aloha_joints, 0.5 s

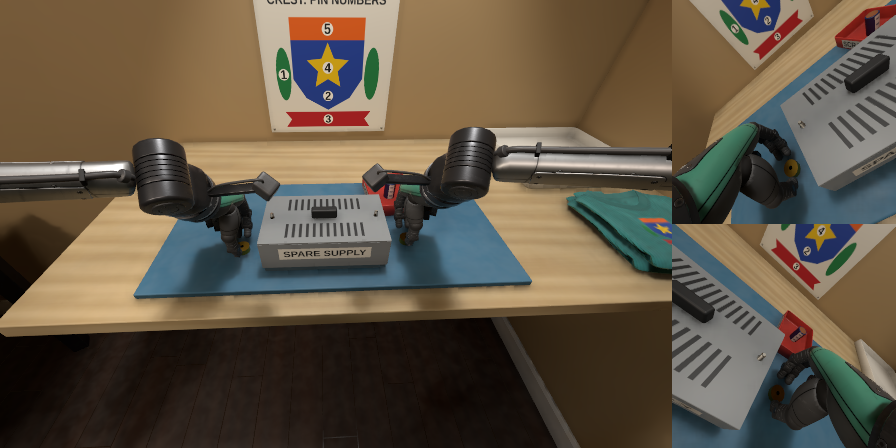R joints 116 52 -112 115 60 -64 73, 534 -159 43, 0 -2 -100, 100 -1 0, 32, tips 15 25 124, 24 72 125, 6 72 125, -10 40 65, -22 39 59. L joints 120 51 -117 118 60 -62 77, 522 147 41, 0 -1 -100, -100 0 0, 33, tips 15 -24 123, 23 -71 125, 6 -72 125, -10 -40 66, -21 -39 59. Torso joints 232. Base. Head -3 33. Camera 150 -4 392, 76 -4 -65, -5 -100 1
[2.091, 0.894, -2.037, 2.059, 1.056, -1.078, 1.338, 0.34, 0.015, -0.024, 0.123, 0.023, -0.071, 0.125, 0.006, -0.072, 0.125, -0.010, -0.040, 0.066, -0.021, -0.039, 0.059, 2.022, 0.911, -1.958, 2.013, 1.051, -1.118, 1.271, 0.33, 0.015, 0.025, 0.124, 0.024, 0.072, 0.125, 0.006, 0.072, 0.125, -0.010, 0.040, 0.065, -0.022, 0.039, 0.059, 0.232, 0.000, 0.000, 0.000, -0.051, 0.568]

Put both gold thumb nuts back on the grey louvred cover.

[2.049, 0.885, -2.048, 2.043, 1.016, -1.055, 1.356, 0.12, 0.015, -0.028, 0.124, 0.023, -0.064, 0.126, 0.006, -0.065, 0.125, -0.010, -0.040, 0.067, -0.021, -0.039, 0.060, 1.982, 0.906, -1.971, 2.002, 1.003, -1.094, 1.295, 0.23, 0.015, 0.028, 0.124, 0.024, 0.066, 0.126, 0.006, 0.066, 0.125, -0.010, 0.040, 0.066, -0.022, 0.039, 0.060, 0.232, 0.000, 0.000, 0.000, -0.051, 0.568]
